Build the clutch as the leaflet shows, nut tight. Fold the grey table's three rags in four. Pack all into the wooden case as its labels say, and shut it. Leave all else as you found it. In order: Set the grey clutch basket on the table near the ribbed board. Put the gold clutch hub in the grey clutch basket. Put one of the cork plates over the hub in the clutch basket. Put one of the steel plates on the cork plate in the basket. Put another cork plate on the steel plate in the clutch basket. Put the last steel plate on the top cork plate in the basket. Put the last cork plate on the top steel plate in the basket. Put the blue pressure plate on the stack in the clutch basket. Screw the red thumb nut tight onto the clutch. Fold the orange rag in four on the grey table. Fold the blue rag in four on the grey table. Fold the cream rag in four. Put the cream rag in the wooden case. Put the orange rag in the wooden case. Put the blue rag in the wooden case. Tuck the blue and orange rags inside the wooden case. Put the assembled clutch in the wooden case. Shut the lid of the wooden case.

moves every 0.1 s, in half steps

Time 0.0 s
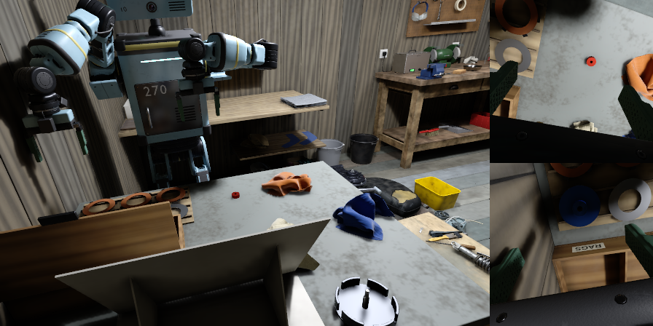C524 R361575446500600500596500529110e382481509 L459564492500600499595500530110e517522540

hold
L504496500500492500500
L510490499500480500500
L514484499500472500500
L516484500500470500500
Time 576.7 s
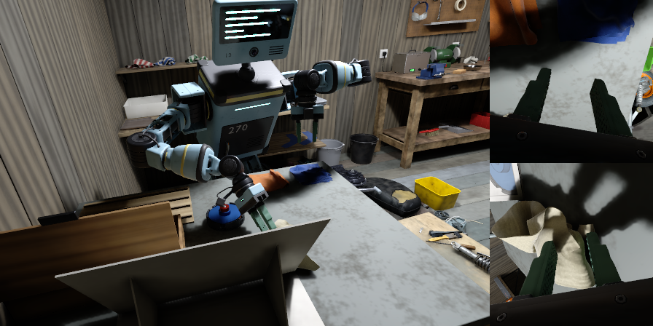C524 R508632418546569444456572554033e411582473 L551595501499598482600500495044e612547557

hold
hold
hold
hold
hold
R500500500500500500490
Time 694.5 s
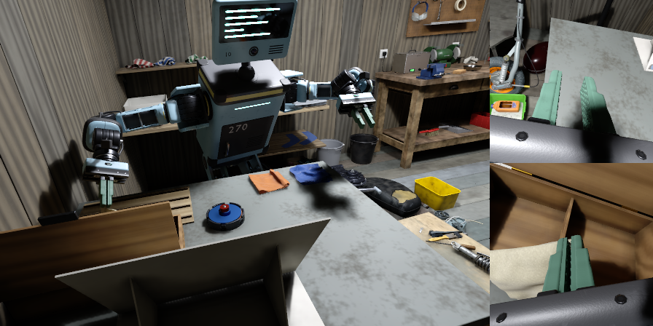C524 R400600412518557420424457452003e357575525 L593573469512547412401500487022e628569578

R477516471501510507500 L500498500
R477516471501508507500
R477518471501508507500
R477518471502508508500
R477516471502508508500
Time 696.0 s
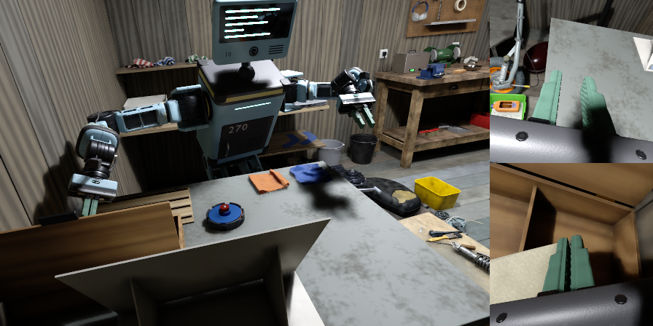C524 R390606401503560420423450460003e361572516 L593573469512546412401500487022e628569578

R484510480502506505500
R482514474503508506500
R482512474503508506500
R481512476503508506500
R481512476503508504500
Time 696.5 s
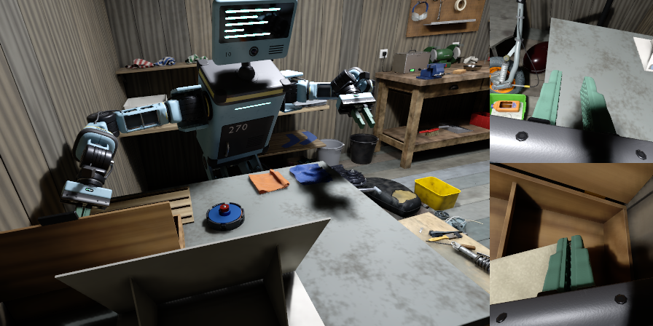C524 R386609395494563422423447463003e364571510 L593573469512546412401500487022e628569578

R481512476503510504500
R481512476503510506500
R482512474503508506500
R479512475502508505500
R479512475502508505500
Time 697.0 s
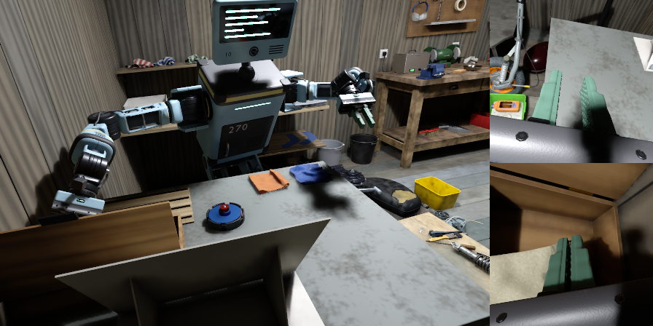C524 R381613388486564425423445468003e368569503 L593573469512546412401500487022e628569578

R481512476503508506500
R485516478504508505500
R487518482504508505500
R487520482504508505500
R487522482505508507500
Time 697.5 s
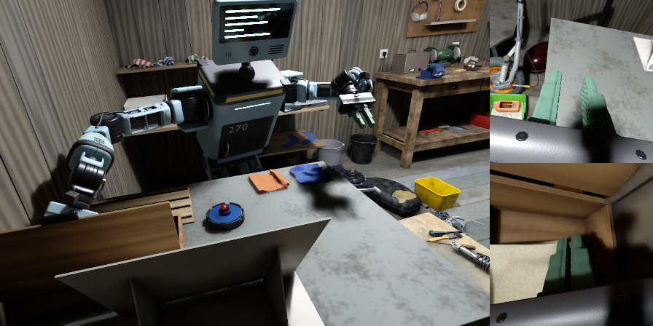C524 R376617383478566429423443471003e373569496 L593573469512546412401500487022e628569578

R487522482505508507500
R487522482504508505500
R487522482504508505500
R487520482504508505500
R486520483504508505500
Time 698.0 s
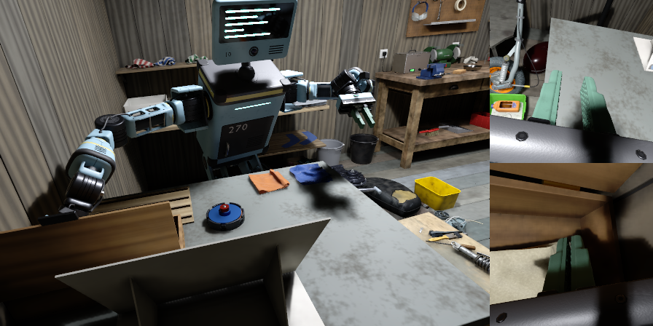C524 R373623378469568434424440474003e381570489 L593573469512546412401500487022e628569578

R487520482504508505500
R487522482505508507500
R489520483503508506500
R494512490
hold
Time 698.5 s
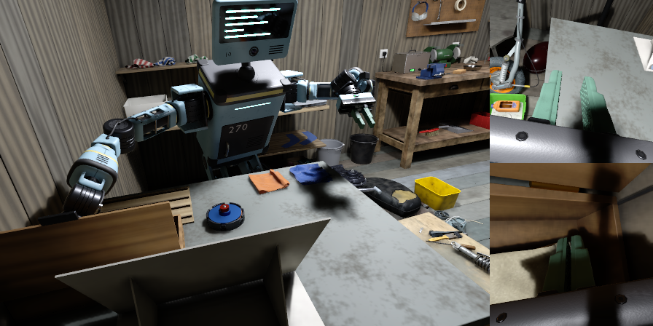C524 R370628373462569438425438476003e389573482 L593573469512547412401500487022e628569578

hold
hold
R498502499502500501513
R499502497
R501504498
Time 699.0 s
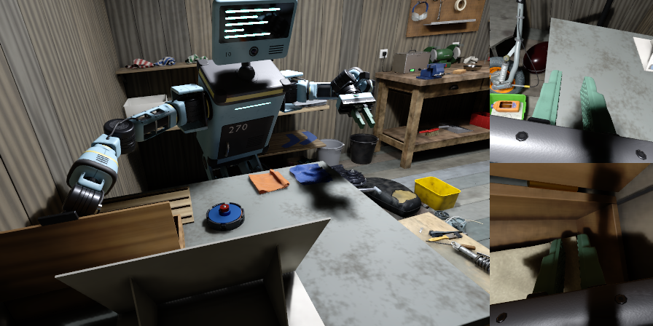C524 R370628373462569439425438476016e390573482 L593573469512546412401500487022e628569578

R501504498501500498500
R499502497
R500500496
R502494496
R501486498
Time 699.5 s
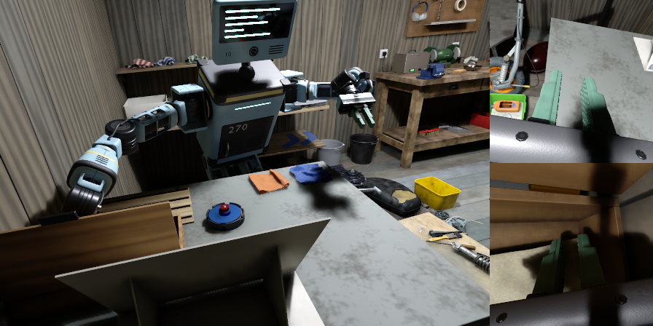C524 R370628373463570439425439476016e391573481 L593573469512546412401500487022e628569578

R501480498
R501480498
R502470501
R503456504499500497500
R502450505497498496500
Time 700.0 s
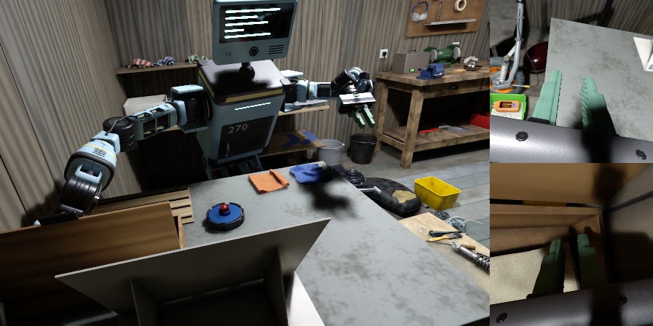C524 R370621373463570439424439476016e389570482 L593573469512546412401500487022e628569578

R502450505497498496500
R502452505500498496500
R504456505500498496500
R503472504
hold
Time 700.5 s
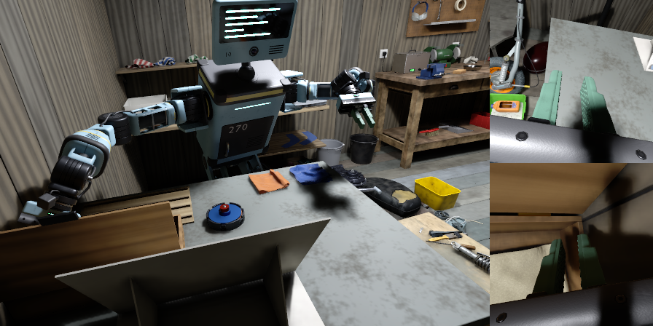C524 R371610374466571438423442475016e386566485 L593573469512546412401500487022e628569578

R500500500
hold
R501498503500500500506
R515482519497498496500
R527466538498496492500
R533458548497496489500
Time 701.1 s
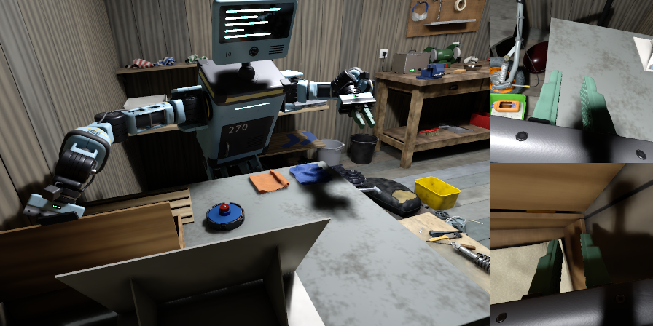C524 R374606378469571436421443475022e381566489 L593573469512546412401500487022e628569578

R535458549497496489500
R538460548497496489500
R537460550499498490511
R540466556499500490500
R544474565500502488500
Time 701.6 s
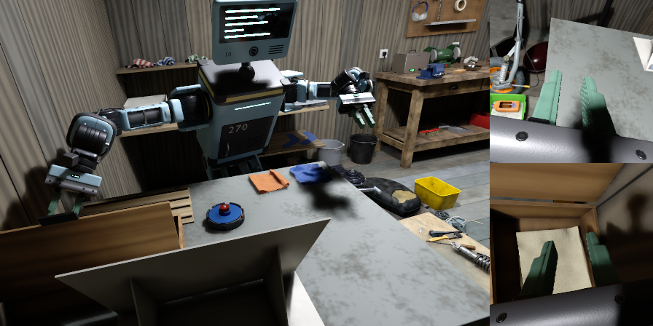C524 R384595391477571434417450475033e371566500 L593573469512546412401500487022e628569578

R545478568500502488500
R547478569501504489500
R547478569501504489500
R547478569500502491500
R546478571500502491500
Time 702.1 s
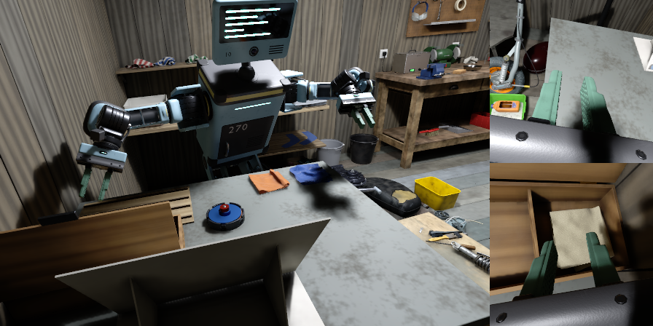C524 R397589410482573434412458477033e365568508 L593573469512546412401500487022e628569578

R547478569501504489500
R547478569501504489500e491510516
R542480564500502491500e493510512
R525488541501502494500e496506507
R510494515e499500502
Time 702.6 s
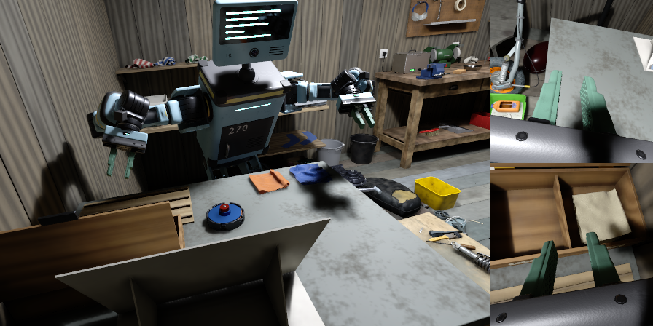C524 R407583426486573433409465480033e363570512 L593573469512546412401500487022e628570578

Re500498500
hold
R504502505501502498507
R525506525505506496500
R548508546510512494500
